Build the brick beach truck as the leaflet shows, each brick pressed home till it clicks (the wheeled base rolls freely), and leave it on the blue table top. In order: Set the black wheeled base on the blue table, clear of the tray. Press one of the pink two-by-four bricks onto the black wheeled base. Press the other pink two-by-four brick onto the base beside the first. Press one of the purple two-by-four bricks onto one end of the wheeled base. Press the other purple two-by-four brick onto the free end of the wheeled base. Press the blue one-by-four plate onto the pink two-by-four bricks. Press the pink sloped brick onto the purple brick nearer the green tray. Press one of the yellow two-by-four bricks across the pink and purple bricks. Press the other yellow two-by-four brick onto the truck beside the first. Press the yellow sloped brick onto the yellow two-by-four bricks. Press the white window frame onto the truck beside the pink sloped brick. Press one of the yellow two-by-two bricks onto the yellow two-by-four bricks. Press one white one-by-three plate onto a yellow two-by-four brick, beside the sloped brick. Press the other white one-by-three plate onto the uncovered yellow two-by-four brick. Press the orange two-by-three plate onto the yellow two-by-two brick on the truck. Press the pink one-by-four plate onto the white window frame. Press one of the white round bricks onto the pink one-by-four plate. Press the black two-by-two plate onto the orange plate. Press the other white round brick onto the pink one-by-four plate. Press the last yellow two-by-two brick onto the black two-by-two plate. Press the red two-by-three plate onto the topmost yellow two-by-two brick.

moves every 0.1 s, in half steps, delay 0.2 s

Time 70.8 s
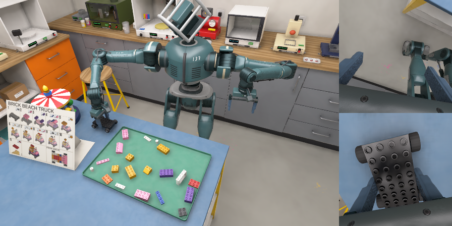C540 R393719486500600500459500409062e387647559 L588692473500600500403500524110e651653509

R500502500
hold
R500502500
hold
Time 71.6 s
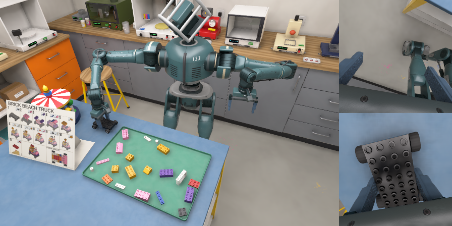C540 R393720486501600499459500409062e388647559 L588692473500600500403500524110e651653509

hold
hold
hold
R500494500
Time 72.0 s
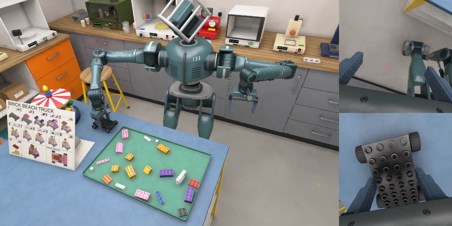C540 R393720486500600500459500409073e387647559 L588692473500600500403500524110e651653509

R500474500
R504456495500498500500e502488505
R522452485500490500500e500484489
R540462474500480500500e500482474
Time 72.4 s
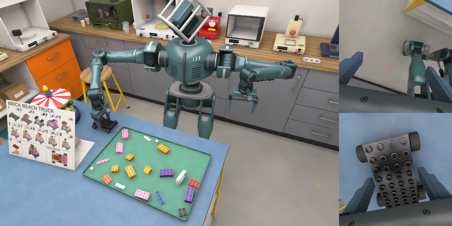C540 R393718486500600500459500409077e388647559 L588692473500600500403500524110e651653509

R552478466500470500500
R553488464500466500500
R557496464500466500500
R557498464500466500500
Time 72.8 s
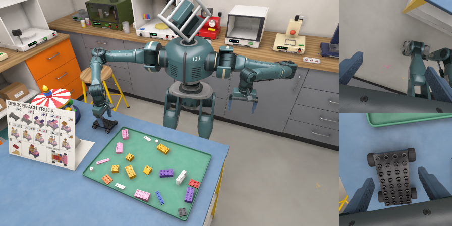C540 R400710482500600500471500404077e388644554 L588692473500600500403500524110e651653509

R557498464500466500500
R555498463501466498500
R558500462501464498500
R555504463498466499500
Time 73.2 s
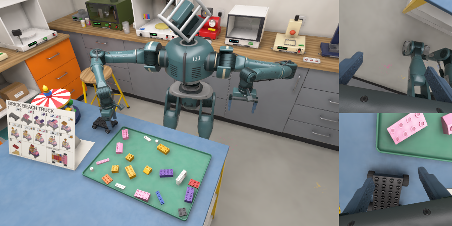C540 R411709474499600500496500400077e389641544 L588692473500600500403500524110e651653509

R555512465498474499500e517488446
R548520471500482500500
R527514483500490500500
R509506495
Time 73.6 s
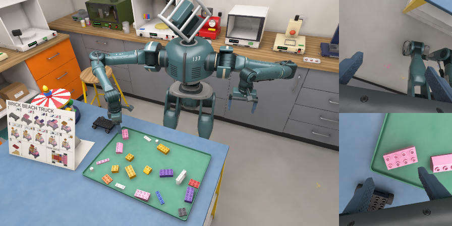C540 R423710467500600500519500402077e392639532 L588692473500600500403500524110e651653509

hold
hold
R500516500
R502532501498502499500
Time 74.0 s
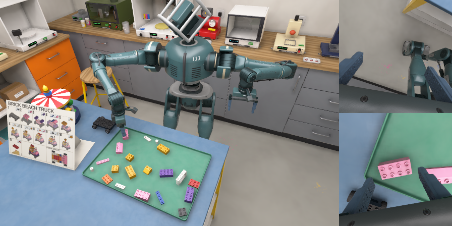C540 R427712464500600500523500403077e393639528 L588692473500600500403500524110e651653509

R502540501
R502538501
R502528501
R500514500
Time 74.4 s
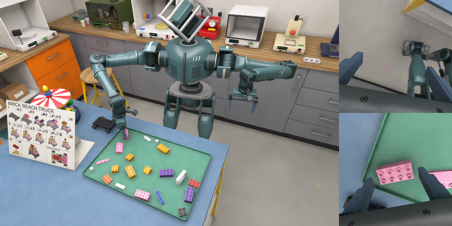C540 R427717464500600499523499403077e393641527 L588692473500600500403500524110e651653509

hold
R500502500
R500500500500500500474
hold
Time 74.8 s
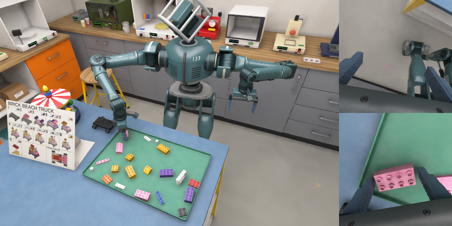C540 R427721464500600499523499403077e393642527 L588692473500600500403500524110e651653509

hold
hold
hold
hold
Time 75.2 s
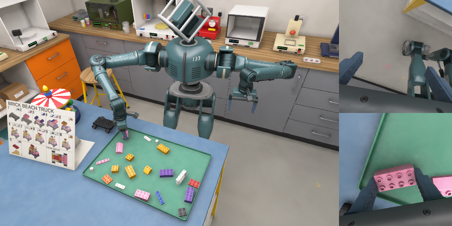C540 R427721464500600499523499403062e393642527 L588692473500600500403500524110e651653509

R500494500
R497482501500502500500
R489466506500508500500
R480456511500518500500
R465458520500526500500
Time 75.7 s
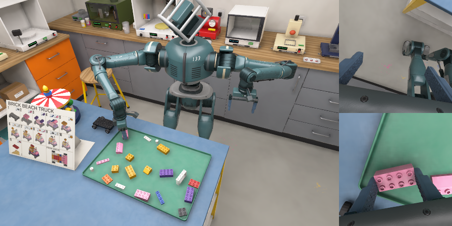C540 R427720464500600499522499402062e393642527 L588692473500600500403500524110e651653509

R451468527500532500500
R443480530500536500500
R441488531502536501500
R441492531502534501500
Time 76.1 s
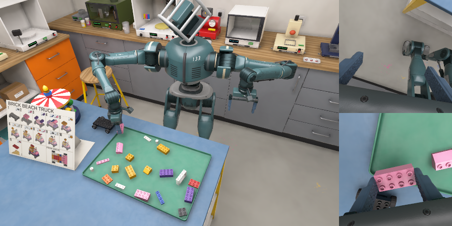C540 R420711468500600499505499400062e391640535 L588692473500600500403500524110e651653509

R440492533500536500500e493504547
R439494535500536500500
R440498533500534500500
R446508529500526500500
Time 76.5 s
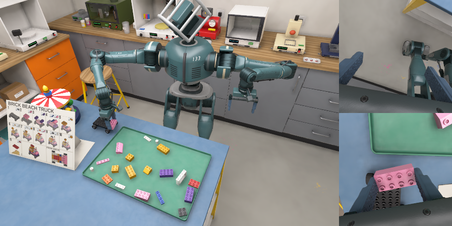C540 R408709475500600499479500402062e388642546 L588692473500600500403500524110e651653509

R455514524500516500500
R473514517502508501500
hold
R498500499
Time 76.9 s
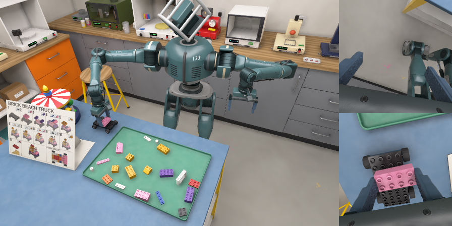C540 R396710481501600499460500408062e388644555 L588692473500600500403500524110e651653509

hold
R502500501
R507500509498500499500
R509500519
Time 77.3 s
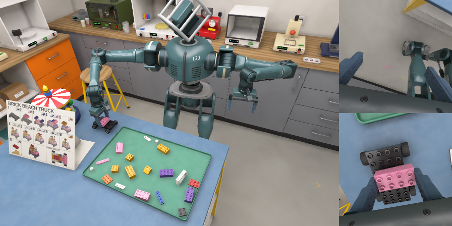C540 R395711482500600500459500409062e387644555 L588692473500600500403500524110e651653509

R506500516498502499500
R504500506
hold
hold
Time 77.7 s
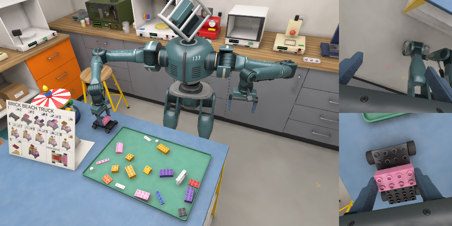C540 R396711485501600499458499409062e388645558 L588692473500600500403500524110e651653509

R500506500
R500514500
R500516500
R500512500
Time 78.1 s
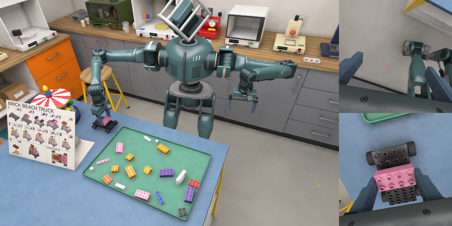C540 R397712485501600499458499409062e387645558 L588692473500600500403500524110e651652509

R499510502
R499512502
R499516502
R499520502
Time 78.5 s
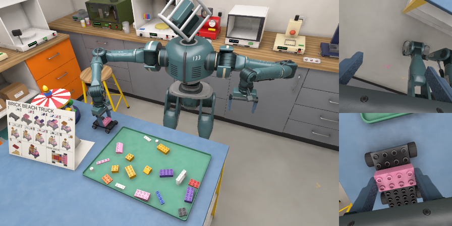C540 R397713484501600499458499409062e387645558 L588692473500600500403500524110e651652509

R499524502
R497528503
R497532503
R497534503
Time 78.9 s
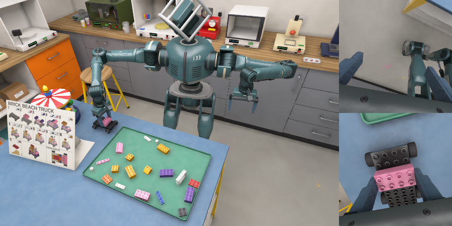C540 R397713484501600499459500409062e387645557 L589692473500600500403500524110e651652509

hold
hold
hold
R494520504
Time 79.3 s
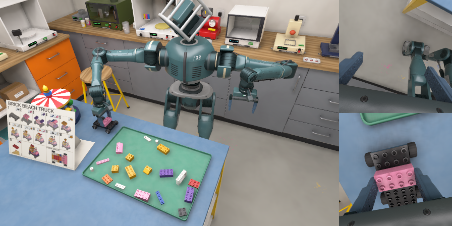C540 R397713484501600499459499409062e387645557 L589692473500600500403500524110e651652509

R494506504
R497500503
R499496502
R500494500
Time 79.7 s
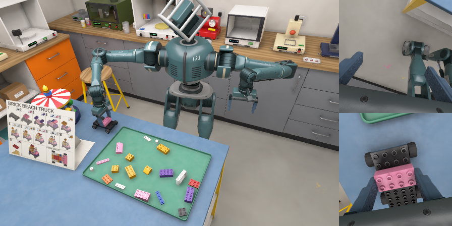C540 R397713484501600499458499409062e387646558 L588692473500600500403500524110e651653509

R500496500
hold
hold
hold
R500502500
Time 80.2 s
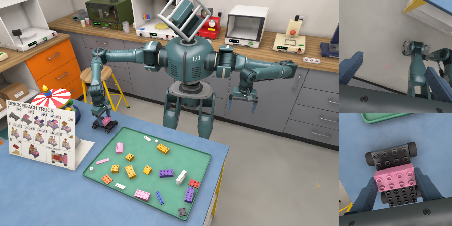C540 R397713485501600499458499409062e387646558 L588692473500600500403500524110e651653509

R500506500
R500510500
R500510500
R500510500
R499514502
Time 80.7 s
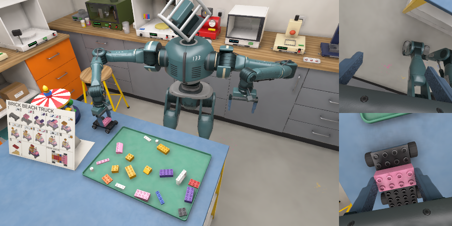C540 R397714485501600499458499409062e387646558 L588692473500600500403500524110e651652509

R497518501
R497520501
R497524501
R497528501
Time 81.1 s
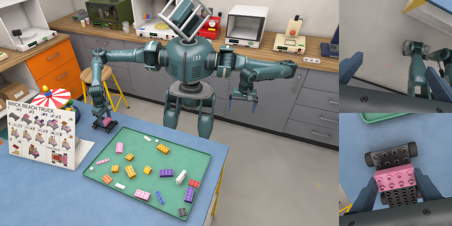C540 R397714484501600498458499409062e387646558 L589692473500600500403500524110e651652509

R497528503
R497526503
hold
hold
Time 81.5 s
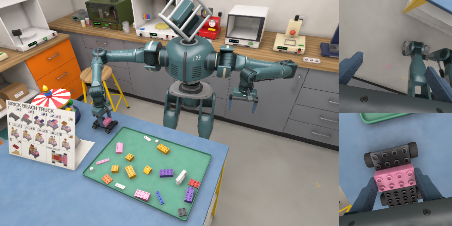C540 R397714484501600499458499409062e387646558 L589692473500600500403500524110e651652509

R497516501
R497508501
R497504501
R499502502500498500510
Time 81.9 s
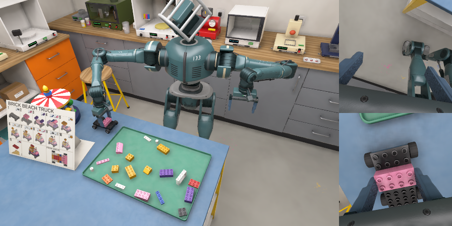C540 R397714484500600499458499409062e387646558 L588692473500600500403500524110e651653509

R500500500
R500500500
hold
R500498500
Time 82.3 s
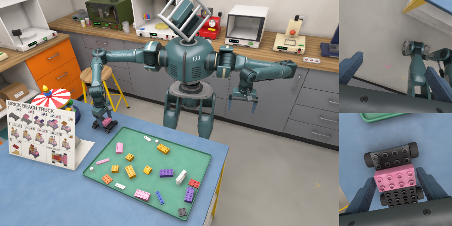C540 R397714485500600499459499409072e387646558 L588692473500600500403500524110e651653509

R500484500
R500468500
R500454500
R500452500
R500468500
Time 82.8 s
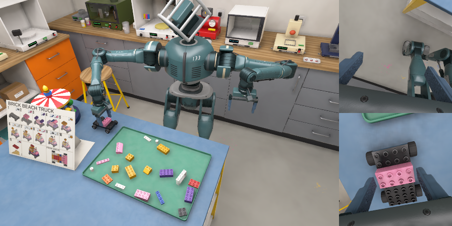C540 R397710485500600498459499409072e388645559 L588692473500600500403500524110e651652509

hold
hold
hold
hold
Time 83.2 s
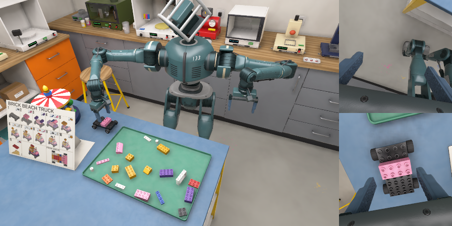C540 R397704485500600499459499409072e388645560 L588692473500600500403500524110e651652509

hold
B501503503
B504509507
B508515512
B511521517
B514526522
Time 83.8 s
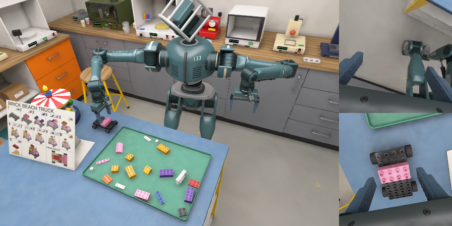C540 R399705482501600498461499408072e389645557 L591692472500600500403500523110e653652510

B516531526
B517534528
B518536530
B519537531
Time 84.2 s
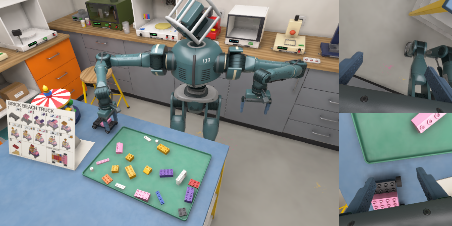C540 R414705465501600499467499406072e398645541 L606692468500600500401500517110e664652510

B519537530
B518536529
B517534528
R500500500500502500500 B515529525
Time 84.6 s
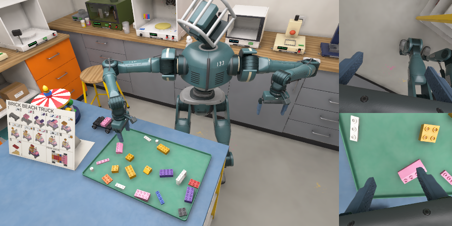C540 R438705442501600499476499403072e416645514 L629692464500600500400500507110e685653512

B513525521
B511520517
B508514512
B504508506
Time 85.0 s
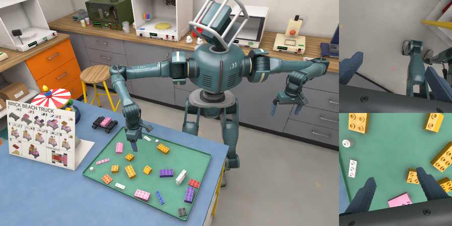C540 R454705430501600499481499402072e426645501 L643692463500600500400500501110e695653514

hold
hold
hold
hold
